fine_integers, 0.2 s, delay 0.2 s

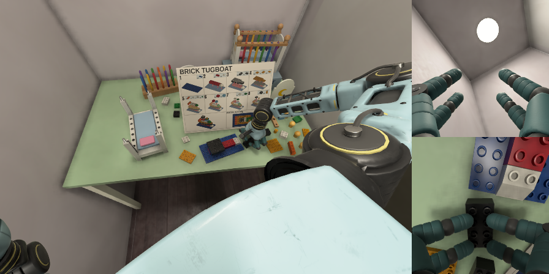R 307 -434 13, 0 0 -100, 100 -2 0, 13, tips 19 -15 108, 19 14 108, -19 15 109, -19 -16 109. L 294 214 490, 14 -27 95, -2 -96 -27, 46, tips 19 31 131, 19 -31 131, -19 -31 131, -19 31 131. Base. Head -34 57. Camera 108 -40 658, 44 -31 -84, -57 -82 0
30712,-43438,1276,22428,21995,-21,1268,1860,-1478,10809,1857,1410,10828,-1857,1506,10876,-1857,-1557,10863,29367,21417,48983,2195,-4305,30987,4619,1857,3089,13125,1857,-3150,13052,-1857,-3149,13052,-1857,3093,13146,0,0,0,-6019,10004

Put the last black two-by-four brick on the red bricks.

30725,-43470,2489,22436,21999,-13,0,1860,-1286,10607,1857,989,10498,-1857,1007,10469,-1857,-1058,10565,29370,21411,48985,2190,-4296,30988,4649,1857,3174,13048,1857,-3185,13056,-1857,-3184,13057,-1857,3083,13153,14,-9,-1,-6012,10005
